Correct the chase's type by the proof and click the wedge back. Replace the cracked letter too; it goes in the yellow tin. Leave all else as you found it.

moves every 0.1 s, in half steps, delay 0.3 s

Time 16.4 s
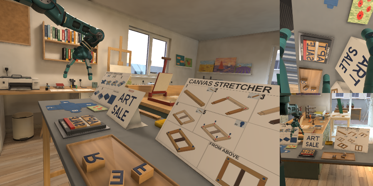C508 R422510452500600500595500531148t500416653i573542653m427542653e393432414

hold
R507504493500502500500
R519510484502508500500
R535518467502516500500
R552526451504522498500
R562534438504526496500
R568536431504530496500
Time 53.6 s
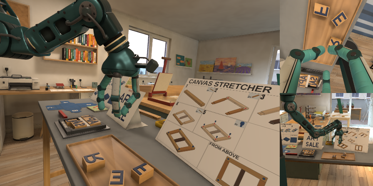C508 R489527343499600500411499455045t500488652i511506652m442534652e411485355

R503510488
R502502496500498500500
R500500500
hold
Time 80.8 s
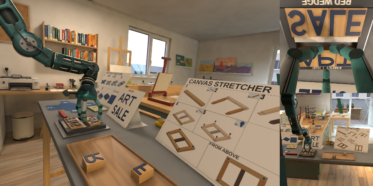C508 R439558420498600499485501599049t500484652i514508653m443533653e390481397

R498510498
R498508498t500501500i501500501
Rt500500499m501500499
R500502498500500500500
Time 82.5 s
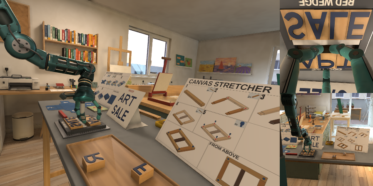C508 R439560419503600503485498599048t500484653i514508653m444533653e386484394

Rm498501500
hold
Rm509495501
Rm513492501
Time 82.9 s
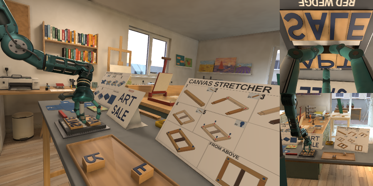C508 R439560419505600505485496599047t500484653i514508653m445532652e384485393

Rm513492500
Rm513492500
Rm513492499
Ri499500499m513492499
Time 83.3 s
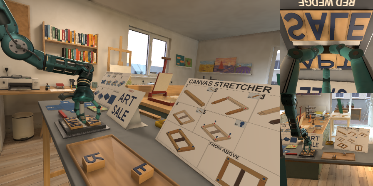C508 R439560419505600504485496599043t500484653i514508653m450529653e384485393

hold
Rt500501499i498499499
Ri498499499
Rt500502499i497498499
hold
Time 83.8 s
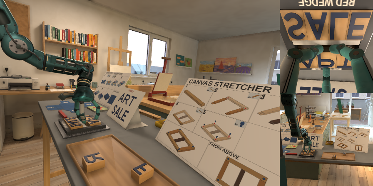C508 R439560419505600505485496599042t500484653i514508652m453527653e384485393

hold
R500480500
R500460500
R500446500
R500446496
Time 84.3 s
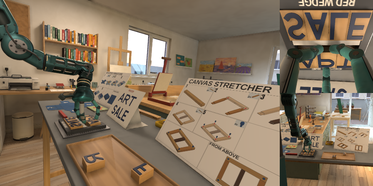C508 R439560419505600505485496599041t500484652i514508653m453527653e384485393

R506450481
R514458460500502500500
R524476433500504500500
R530494411500504500500
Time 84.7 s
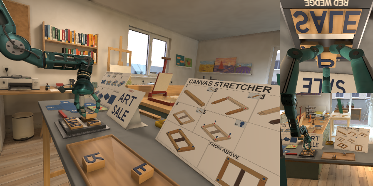C508 R439550419505600505485496599041t500484652i514508653m453527653e383486391

R533506401500504500500
R535506400500504500500
R533508401498504500500
R533506401498504500500
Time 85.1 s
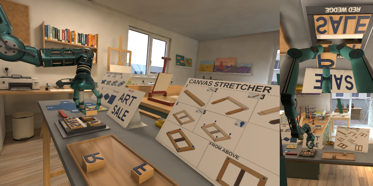C508 R443545407505600505487496599041t500484652i514508653m453527653e382487386

R533506401498506498500
R533506402
R528506413498504500500
R523504428
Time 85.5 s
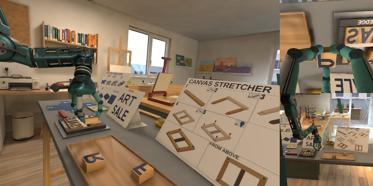C508 R450546386505600505490496599041t500484652i514508653m453527653e383488379

R517502450500502498500
R511502469500502498500
R505500487
hold
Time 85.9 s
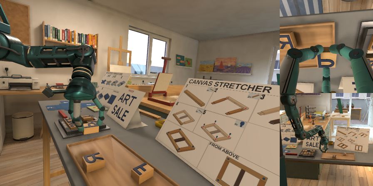C508 R456547367505600504493496600041t500484652i514508653m453527653e386487374

hold
R500500500
R500504500
R500520500
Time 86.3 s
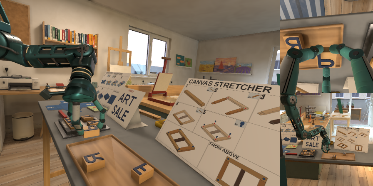C508 R458547363505600504494496600041t500484652i514508653m453527653e388486373

R500536502
R498548502500502500500
R500548502
R500540500
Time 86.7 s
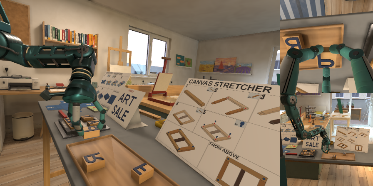C508 R458549363506600504494496600041t500484652i514508653m453527653e388486373

R500528500
R500514500
R500504500
hold
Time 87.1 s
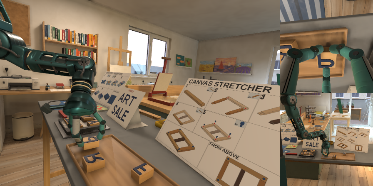C508 R458559364505600504494496600041t500484652i514508653m453527653e389486373

hold
Rt500500501i499500500m489506500
Rt500501501m487508499
Rm486508499
hold
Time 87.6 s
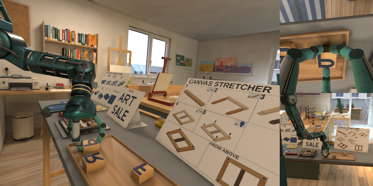C508 R458560364506600504494496600041t500484652i514508653m453527653e390486374

Rt500500499m500500499
Rm504498500
Rm505497501
hold
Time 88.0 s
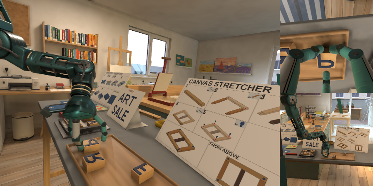C508 R458560364506600504494496600051t500485653i513508653m439535652e390486374

hold
R500482500
R502462498m500500499
R503450494498500500500
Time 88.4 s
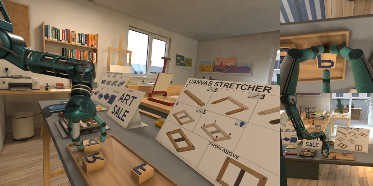C508 R458560364506600504494496600047t500484652i513508653m444532653e390486374

R509450485
R523460464498498502500m499501500
R537474442496496504500
R546490431495496507500
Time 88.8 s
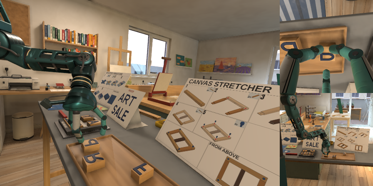C508 R458553363506600503494497600047t500484652i513508653m444532652e388486373

R546500429495496507500
R537502442497496506500
R524502460
R512500481
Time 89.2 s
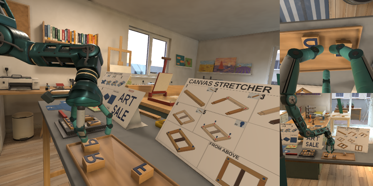C508 R466548351502600501492499600048t500484652i513508653m443533652e396483370

R503500494
hold
hold
R491516493
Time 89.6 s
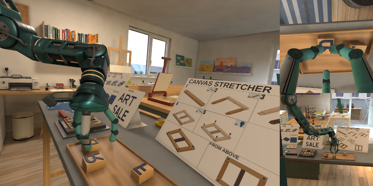C508 R470549344500600500491500600048t500484652i513508653m443533652e404479367

R483530488498498500500
R481538486
R487538491
R494538497
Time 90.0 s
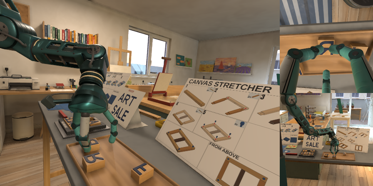C508 R469551343500600500491500600048t500484652i513508653m443533652e403479367

R500532498
R502518500
hold
hold
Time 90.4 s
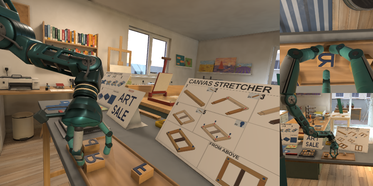C508 R467559341500600499490501599048t500484652i513508653m443533652e403479366

R498500500
Rm508495500
Rm514492501
hold
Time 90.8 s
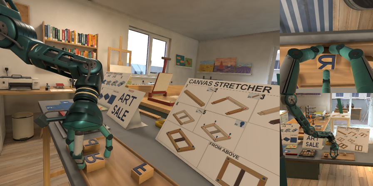C508 R467560341500600499490501599048t500484652i513508653m443533652e404478366

Rm512493500
Ri501500500m513492499
hold
hold
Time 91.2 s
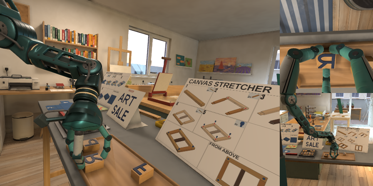C508 R467560341500600499490501599041t500484652i514508653m452528653e404478366

Ri500500499
Rt500501500i499499499
Ri498499498
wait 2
R500478500
R500456500
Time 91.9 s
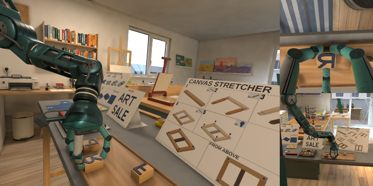C508 R467560341500600499490501599042t500484653i515508652m453527653e404478366

R502442500
R498442502500502500500
R497448510500512500500
R496462520500522500500
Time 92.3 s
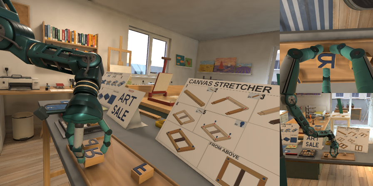C508 R467554341500600499490501599042t500483653i515508652m453527653e402480366

R495478529500528500500
R493488533500532498500
R493494535500536498500
R493498535499538494500
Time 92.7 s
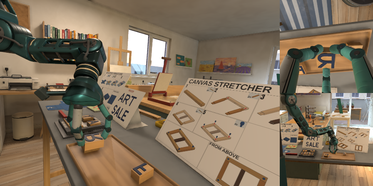C508 R466545344501600499500501600042t500483653i515508652m453527653e400481367

R491500535499538490500
R489500535499536488500
R489498535501534484500
R489498533502532480500
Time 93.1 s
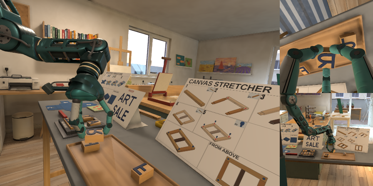C508 R465544351504600498526501597042t500483653i515508652m453527653e401480370

R491500531504532476500
R491498529506530473500
R491498529506528473500
R491498529508528475500
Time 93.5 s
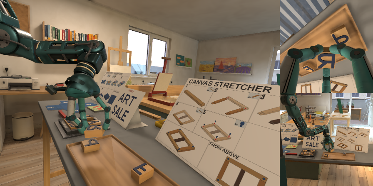C508 R463543358516599496549496587042t500483653i515508652m453527653e397482373

R491498531512530477500
R491498531514530477500
R491500531516530478500
R491500533518530482500
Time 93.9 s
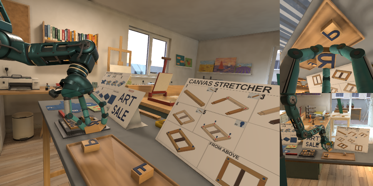C508 R462543364534594495564481575042t500483653i515508652m453527653e389486374

R491498535521530486500
R491498535521530488500
R491498535523532490500
R491500535523532492500
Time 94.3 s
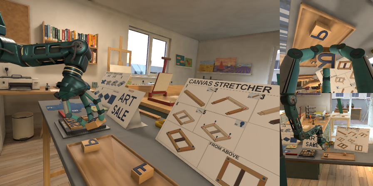C508 R460543371546589497575464556042t500483653i515508652m453527653e382488374

R491500535524530496500
R491500535524530498500
R491500537526530500500
R491500537526532500500
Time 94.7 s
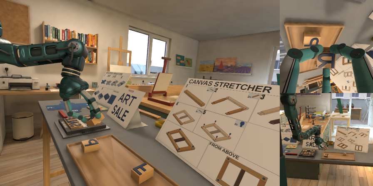C508 R458542378552586499582451531042t500483653i515508652m453527653e378489374

R493500537524532502500
R491502535525530506500
R493502535523530508500
R493500535523532508500
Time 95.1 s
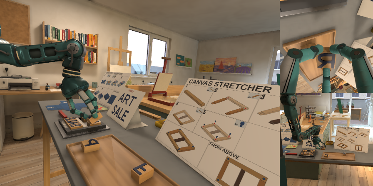C508 R457542386552585502585448502042t500483653i515508652m453527653e377490374

R493500537521532510500
R493502537519532514500
R493504535516532517500
R495504535514532519500
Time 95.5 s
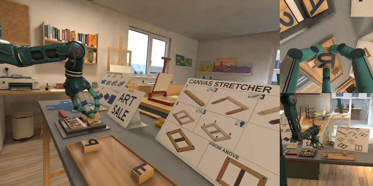C508 R455543394548587505585454475042t500483653i515508652m453527653e377490374

R495506533510532521500
R495504533508530523500
R495506533504530524500
R497506530502532524500
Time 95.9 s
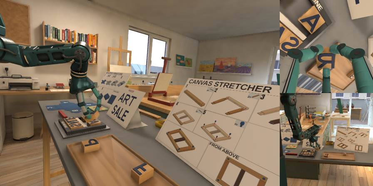C508 R453544401538592504581469451042t500483653i515508652m453527653e380489376

R495506531500532524500
R495506533500532522500
R495506535498534516500
R493506535497536512500
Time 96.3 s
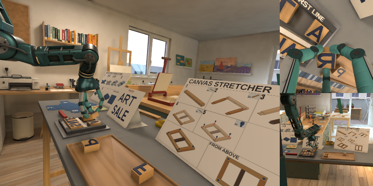C508 R452545407522598499572483432042t500483653i515508652m453527653e387486378

R491504537499538508500
R491502537500540504500
R491502537502540500500
R491502535502538498500
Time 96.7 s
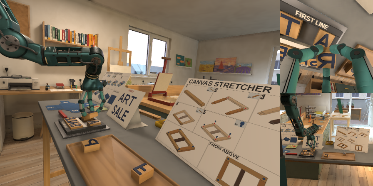C508 R450547414509599494554490417042t500483653i515508652m453527653e392484382

R493502529502528498500
R496500518502520498500
R497500512502512498500
R499500508500510498500
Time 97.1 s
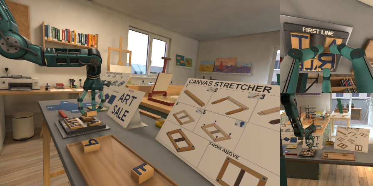C508 R448547422507599492529490405042t500483653i515508652m453527653e389485384

R499500506500508498500
R499500508502508498500
R497500508502508500500
R497500508500506500500
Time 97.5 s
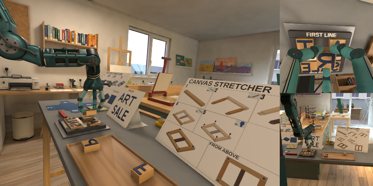C508 R448547425507599492520490403042t500483653i515508652m453527653e387485384

R498500504500504500500
hold
hold
R502512500
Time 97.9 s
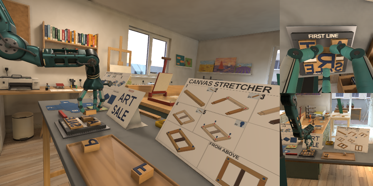C508 R447547426507599492515491402042t500483653i515508652m453527653e386486385

R502526500498500500500
R502532500
R500530500
R498518504
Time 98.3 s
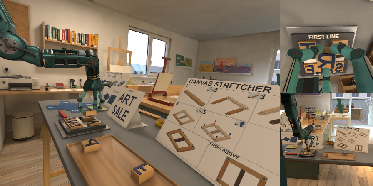C508 R448549426507599492515491402042t500483653i515508652m453527653e386486385

R495506507
hold
hold
R500502500504500502500
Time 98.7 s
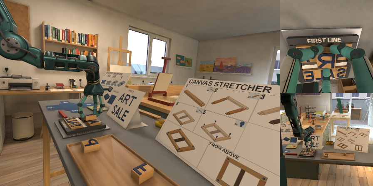C508 R448554427507599491515490402042t500483653i515508652m453527653e387485385

R502506498507500505500
R504508496509500507500
R504508496509500507500
R502510498509500505500
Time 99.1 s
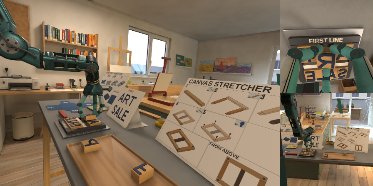C508 R447554427506600493515492401042t500484653i515508652m453527653e387485385

R502512498507500505500
R502514498504500504500
R502516498502500502500
R502512498502500502500
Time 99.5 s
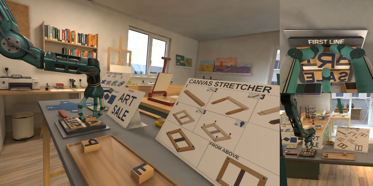C508 R447556427502600499515499401042t500484653i515508652m453527653e389485384

hold
R500502498i499499502
Rt500501499i497498501
Ri495497501m491505500
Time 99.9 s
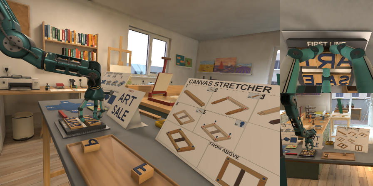C508 R448559426500600501515501401041t500484653i514508652m453527653e391484384

Rt500502499m487507499
Rm486508499
Ri499499499m486508498
Rt500499501i503502499
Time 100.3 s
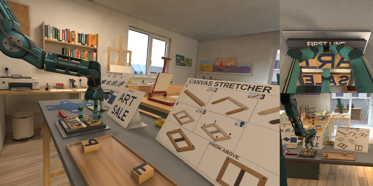C508 R448558426500600501515501401042t500484652i513507653m450529653e391484384

Ri504503499m486508497
hold
hold
Ri500500501
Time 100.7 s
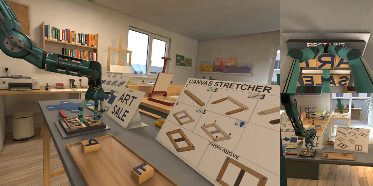C508 R449559427500600501515501401043t500485652i511507652m447530653e392484385

Rm488507498
Rm489506499
Rm490506499
Rm491505499
R493502495
R493492495
R493482495
R498474498m496502500
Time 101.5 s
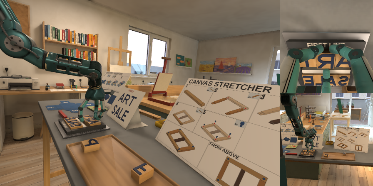C508 R449558427500600501515501401046t500484653i514508653m447531653e392484385

R500476500m503498501
R500486500m505497501
hold
hold
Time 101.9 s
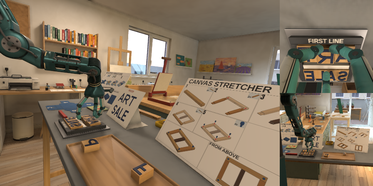C508 R448554426500600501515501401052t500484653i513508653m438536652e390484384

hold
R485498489t500482500i516509500m528484500
R468496475t500477500i521512500m523487500
R444494457t500479499
